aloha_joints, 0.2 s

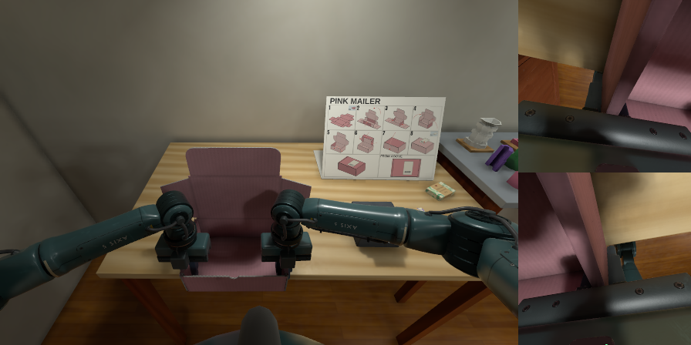R joints 61 23 -88 93 -108 85 -112, 382 -60 18, -17 0 -99, 4 -100 -1, 10. L joints 47 40 -69 102 -116 92 -124, 382 171 17, -16 0 -99, 0 -100 0, 9. Torso joints 437. Base. Head 0 40. Camera 111 0 575, 77 0 -64, 0 -100 0
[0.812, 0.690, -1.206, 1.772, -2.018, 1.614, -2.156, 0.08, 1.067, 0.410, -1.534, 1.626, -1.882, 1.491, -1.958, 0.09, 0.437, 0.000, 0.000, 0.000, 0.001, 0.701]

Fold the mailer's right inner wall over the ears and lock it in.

[0.816, 0.696, -1.202, 1.780, -1.999, 1.627, -2.153, 0.06, 1.074, 0.426, -1.533, 1.640, -1.870, 1.506, -1.962, 0.07, 0.436, 0.000, 0.000, 0.000, 0.002, 0.701]
